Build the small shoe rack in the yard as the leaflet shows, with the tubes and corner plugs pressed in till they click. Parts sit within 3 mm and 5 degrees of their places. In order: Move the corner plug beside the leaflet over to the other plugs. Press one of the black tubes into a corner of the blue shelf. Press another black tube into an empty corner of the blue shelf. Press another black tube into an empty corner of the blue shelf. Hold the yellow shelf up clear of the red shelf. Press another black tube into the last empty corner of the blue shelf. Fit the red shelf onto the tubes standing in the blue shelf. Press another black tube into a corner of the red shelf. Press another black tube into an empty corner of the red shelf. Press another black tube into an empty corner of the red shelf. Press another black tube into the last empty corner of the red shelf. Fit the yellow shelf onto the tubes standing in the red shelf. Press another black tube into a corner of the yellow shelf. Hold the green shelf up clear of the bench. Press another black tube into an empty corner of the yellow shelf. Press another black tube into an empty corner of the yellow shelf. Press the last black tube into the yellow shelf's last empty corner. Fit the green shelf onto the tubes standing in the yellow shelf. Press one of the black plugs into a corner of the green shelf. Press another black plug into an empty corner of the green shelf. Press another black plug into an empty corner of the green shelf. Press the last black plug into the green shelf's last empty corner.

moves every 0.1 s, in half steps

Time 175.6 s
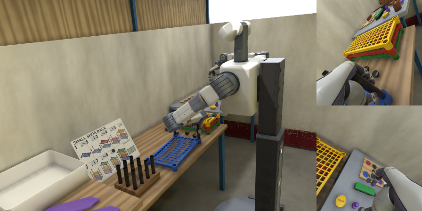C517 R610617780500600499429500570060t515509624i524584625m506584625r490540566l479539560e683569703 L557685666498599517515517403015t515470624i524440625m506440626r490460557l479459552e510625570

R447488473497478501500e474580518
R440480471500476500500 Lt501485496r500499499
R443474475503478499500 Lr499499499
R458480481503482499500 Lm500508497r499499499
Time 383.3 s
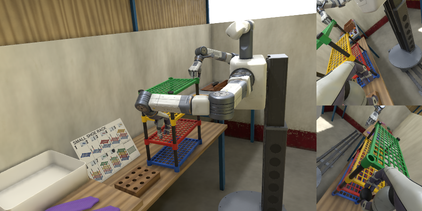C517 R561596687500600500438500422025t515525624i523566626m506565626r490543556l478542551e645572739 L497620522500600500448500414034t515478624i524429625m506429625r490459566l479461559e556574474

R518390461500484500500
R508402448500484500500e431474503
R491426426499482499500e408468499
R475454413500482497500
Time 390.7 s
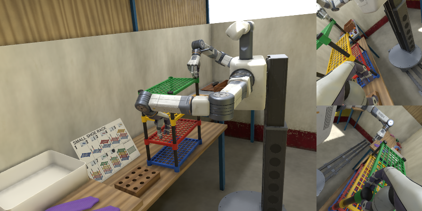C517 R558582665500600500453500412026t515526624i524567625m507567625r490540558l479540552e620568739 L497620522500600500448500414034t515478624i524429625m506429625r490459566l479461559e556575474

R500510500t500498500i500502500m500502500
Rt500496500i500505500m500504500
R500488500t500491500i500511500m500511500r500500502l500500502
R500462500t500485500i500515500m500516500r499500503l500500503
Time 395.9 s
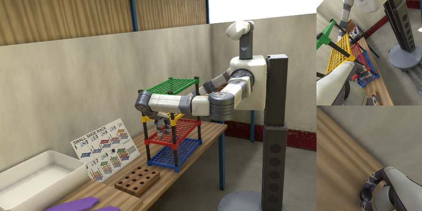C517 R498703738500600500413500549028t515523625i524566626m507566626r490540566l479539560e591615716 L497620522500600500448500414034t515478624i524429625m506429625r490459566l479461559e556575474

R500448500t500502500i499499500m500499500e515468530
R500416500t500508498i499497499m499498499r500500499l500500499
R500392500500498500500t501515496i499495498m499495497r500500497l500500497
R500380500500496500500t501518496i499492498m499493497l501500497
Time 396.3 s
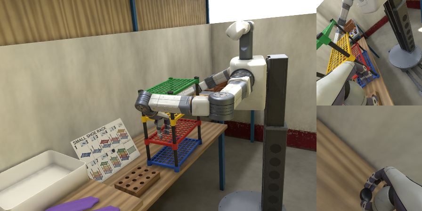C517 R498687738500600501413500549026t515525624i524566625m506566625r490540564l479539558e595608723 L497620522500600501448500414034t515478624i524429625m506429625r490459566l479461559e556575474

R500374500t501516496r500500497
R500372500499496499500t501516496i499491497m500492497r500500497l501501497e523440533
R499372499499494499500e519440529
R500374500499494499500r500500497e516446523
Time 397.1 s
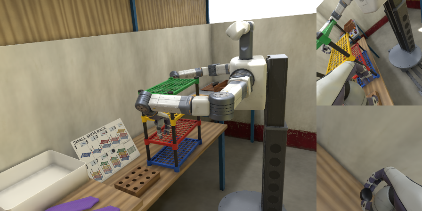C517 R498637737500600501410499543025t515525624i524565626m506566625r490540558l479540552e603587733 L497620522500600501448500414034t515478624i524429625m506429625r490459566l479461559e556575474

R502374496
R503376486500494500500r499501499l500501499
R506378478500494500500e497454503
R511382465e500450503
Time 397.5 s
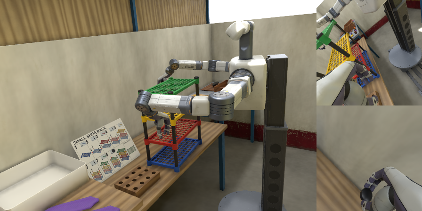C517 R499617735500600500408500540025t515525624i524565626m506566625r490541557l479541551e603579734 L497620522500600500448500414034t515478624i524429625m506429625r490459566l479461559e556575474

R517382454500496500500r500502499l500501499
R521392438500494500500
R524398430
R526406420499494499500
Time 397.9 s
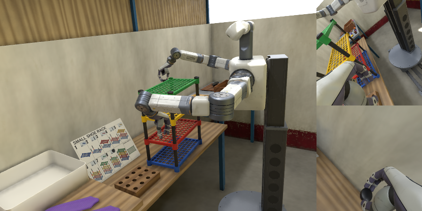C517 R503592723499600501407499537025t515525624i524565626m506566625r490543556l478542551e603571734 L497620522500600500448500414034t515478624i524429625m506429625r490459566l479461559e556575474

R529412414
R529418412499494499500
R531422410500496500500
R534438402500494500500e483462488
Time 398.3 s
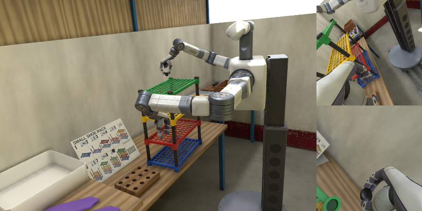C517 R509577705499600500406499534025t515525624i524565626m506566625r490543556l478542551e600565732 L497620522500600500448500414034t515478624i524429625m506429625r490459566l479461559e556575474

R536458399
R530484413499496499500
R523502437
R511508468499498499500
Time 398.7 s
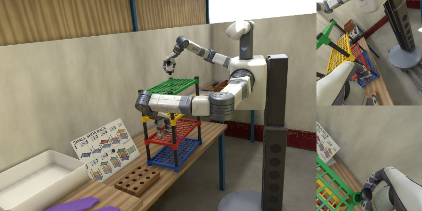C517 R515574690500600500405500532025t515525624i524565626m506566625r490543556l478542551e597560730 L497620522500600501448500414034t515478624i524429625m506429625r490459566l479461559e556575474

hold
hold
R500500500
hold
R500506500
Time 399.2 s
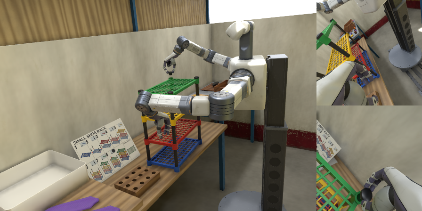C517 R515574689500600500405500531025t515525624i524565626m506566625r490543556l478542551e596560730 L497620522500600500448500414034t515478624i524429625m506429625r490459566l479461559e556575474

R499516501
R499522501
R499522501
R499522501
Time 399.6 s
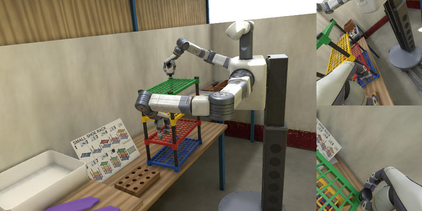C517 R514577689500600500405500531025t515525624i524565626m506566625r490543556l478542551e597562731 L497620522500600500448500414034t515478624i524429625m506429625r490459566l479461559e556575474

R500526500
R500524500
R500514500
hold
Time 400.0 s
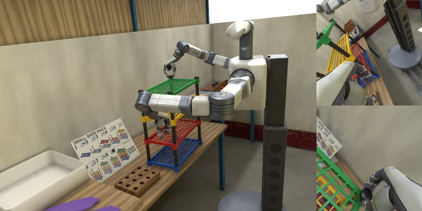C517 R514582689500600500405500531025t515525624i524565626m506566625r490543556l478542551e598564731 L497620522500600500448500414034t515478624i524429625m506429625r490459566l479461559e556575474

hold
R500500500
Rt501512497i499493498m500494498
R500504500t500504499i500498499m500498499
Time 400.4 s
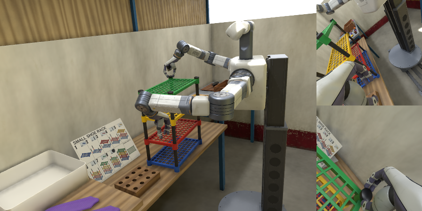C517 R514582689500600500405500531026t514525624i524565626m506566625r490543556l478542551e598564731 L497620522500600500448500414034t515478624i524429625m506429625r490459566l479461559e556575474

R500506500t500499500i500501500m500501500
R500506500t500497500i500504500m500503500
R500500500t500496500i500505500m500505500
R500488500t501493500i500510500m500509500r500498504l500499504
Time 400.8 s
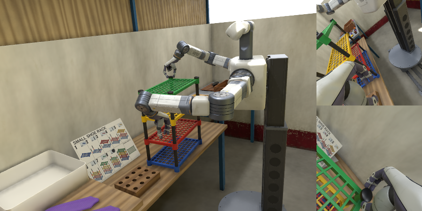C517 R514582689500600500405500531032t514522624i524569625m506569625r490543556l478542551e598565732 L497620522500600500448500414034t515478624i524429625m506429625r490459566l479461559e556575474

R501476499t501496500i500507500m500507500r500499504l500499503
R509472497m500504500r500498507l501498506
R517478495l500500503
R530490491r500500504l500500503
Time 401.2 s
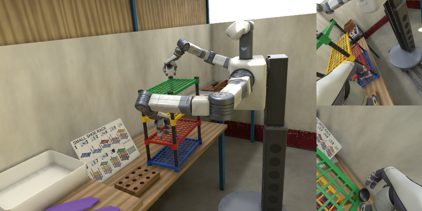C517 R516578689500600500405500531043t515518624i524576625m506575625r490541563l478540556e598563731 L497620522500600501448500414034t515478624i524429625m506429625r490459566l479461559e556575474

R537502490r500500502l500500502
R527512491r500500502
R513520496
R500532500499500496500r500500502l501500501e506506503
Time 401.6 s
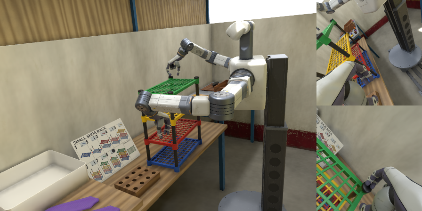C517 R521579687499600500405499531043t515518624i524576625m506575625r490541565l478540558e601564733 L497620522500600501448500414034t515478624i524429625m506429625r490459566l479461559e556575474

R499542501499500493500
R499552501499500490500
R499558501i500500501l500499501
R499550501m501501502
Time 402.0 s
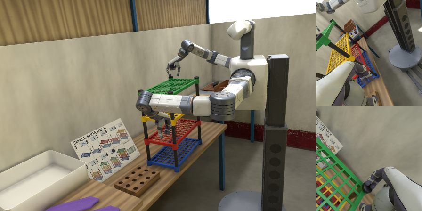C517 R521580687497600500405497532042t515518624i523575624m506575624r490541566l479540559e601564733 L498620521499600501448500414034t515478624i524429625m506429625r490459566l479461559e556574474

R499538501497498489500
R499516501497498489500
R497496503500498492500
R487488504i500500501m501501502
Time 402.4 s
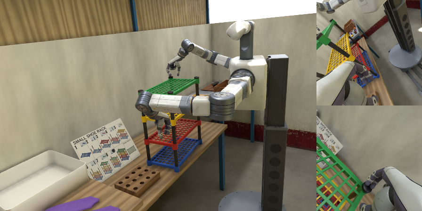C517 R521579687498600501405498531043t515518624i524575625m506575625r490541566l479539560e601563733 L497620522500600501448500414034t515478624i524429625m506429625r490459566l479461559e556575474

R476484506499500496500
R469492508
R469506511m500499499
R477524508
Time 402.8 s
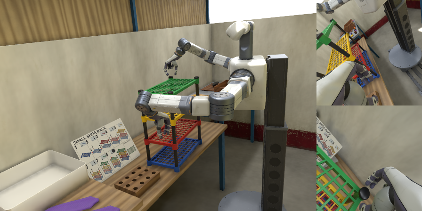C517 R516578689500600500405500531043t515518624i524575626m507576626r490541566l479539560e598563731 L497620522500600501448500414034t515478624i524429625m506429625r490459566l479461559e556575474

R489532505i500500499
R499526501
hold
hold
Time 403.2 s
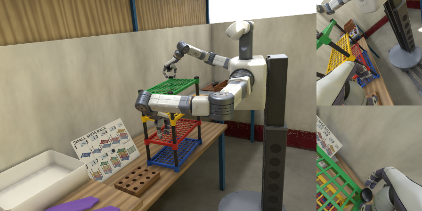C517 R515583690500600500405500531042t515518624i524575625m507575625r490541566l479539560e598565732 L497620522500600500448500414034t515478624i524429625m506429625r490459566l479461559e556575474

hold
hold
R499502501t500505500i500496500m499495500
R500504503
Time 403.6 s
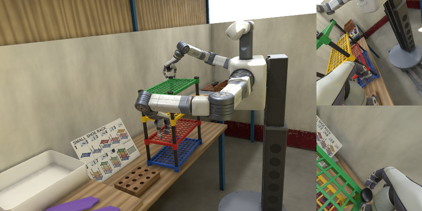C517 R514583690500600500405500531038t515520624i524573625m506573625r490541566l479539560e598565732 L497620522500600500448500414034t515478624i524429625m506429625r490459566l479461559e556575474

Rt500505500i500496500m500495500
Rt500504500i500496500m500495500
Rt500504500i500496500m500495500
Rt500504500m500495500
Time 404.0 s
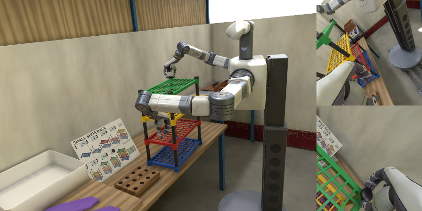C517 R515583690500600500405500531029t515524625i524568625m506567626r490541566l479539560e598565732 L497620522500600500448500414034t515478624i524429625m506429625r490459566l479461559e556575474

Rt500499500i500496501m500499500
Ri500496500
R500498500i500495500
R499494499t500506499i500499499m500497499
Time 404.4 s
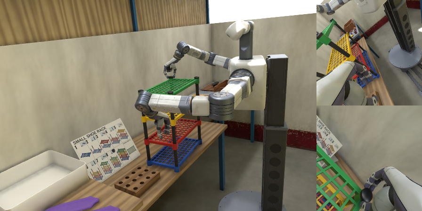C517 R515583690500600500405500531029t515522625i524566626m506567626r490541566l479539560e598565732 L497620522500600500448500414034t515478624i524429625m506429625r490459566l479461559e556575474

R499492499t501513498i499497499m500494498r500500498l500501498
R501492499t501515497i499496499m500494498r500500497l501500497
Rt501513497i499495499m500494498l501501497
R500498500i499494498m500493497r500500497l501501497
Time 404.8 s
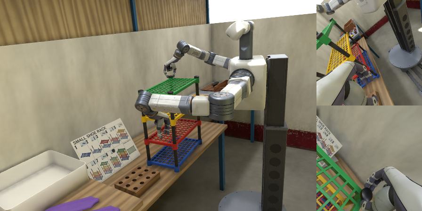C517 R515582690500600500405500531026t515525624i524566626m506566626r490541564l479540557e598565732 L497620522500600500448500414034t515478624i524429625m506429625r490459566l479461559e556575474

Ri499493498r500500497
Rt501513497r500500497l500500498
Rr500500497l500500498
R500502500t500507499i500497499m500497499r500500499l500500499
R500506500t500500499i500501500m500500501r500500502l500500501
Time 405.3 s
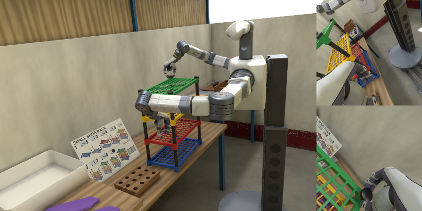C517 R514582690500600500405500531027t515524625i524566625m507566625r490540560l479540554e598565731 L497620522500600500448500414034t515478624i524429625m506429625r490459566l479461559e556575474

R500508500t500498500i500502500m500502500r500500502
Rt500496500i500504500m500504500
R501488499t500490500i500511500m500512499r500500501l500500502e503488500
R501462499t500485500i500516500m500518500r500500502l501499502
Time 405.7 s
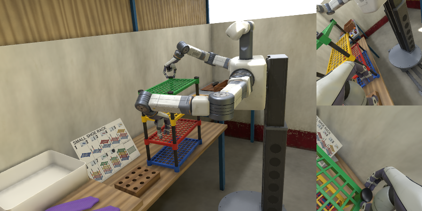C517 R514583690500600500405500531033t515521624i524569625m507569625r490540562l479540555e598565732 L497620522500600500448500414034t515478624i524429625m506429625r490459566l479461559e556575474

R513434502t500489500m500514500l501499503
R535416502t500495500m500507500r500500502
R561412506r500500502l500500502
R583416509i500501500
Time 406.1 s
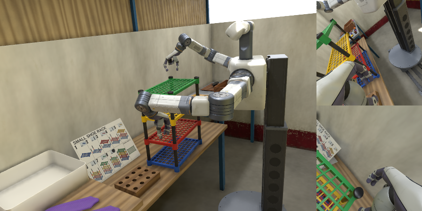C517 R520568690500600500405500531060t515509624i524584625m507585625r490540565l479539558e599558731 L497620522500600501448500414034t515478624i524429625m506429625r490459566l479461559e556575474

R585430508
R569448506
R544468503
R518486502
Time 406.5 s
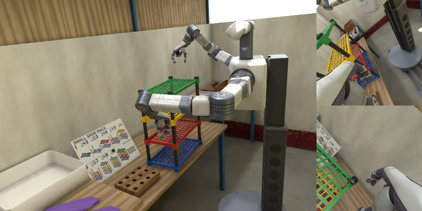C517 R533558691499600500405499531060t515509624i524584625m507585625r490540566l479539559e606555733 L497620522500600501448500414034t515478624i524429625m506429625r490459566l479461559e556575474

hold
hold
hold
hold
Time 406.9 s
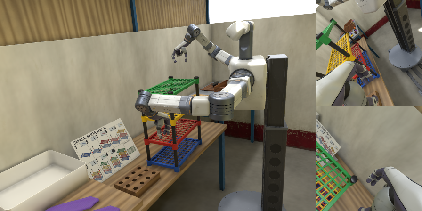C517 R535557691500600500405500531060t515509624i524584625m507585625r490540566l479539559e606555733 L497620522500600500448500414034t515478624i524429625m506429625r490459566l479461559e556575474

hold
hold
hold
hold
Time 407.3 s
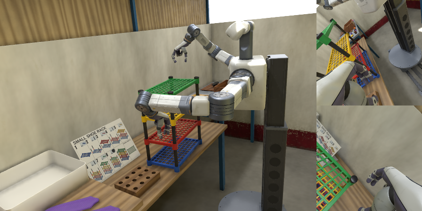C517 R534557691500600500405500531060t515509624i524584625m507585625r490540566l479539559e606555733 L497620522500600500448500414034t515478624i524429625m506429625r490459566l479461559e556575474

hold
hold
hold
hold
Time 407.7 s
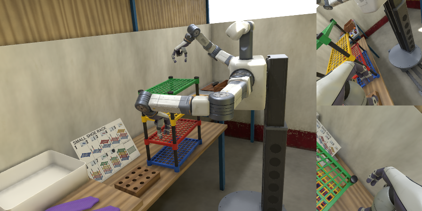C517 R534557691500600500405500531060t515509624i524584625m507585625r490540566l479539559e606555733 L497620522500600500448500414034t515478624i524429625m506429625r490459566l479461559e556575474

done
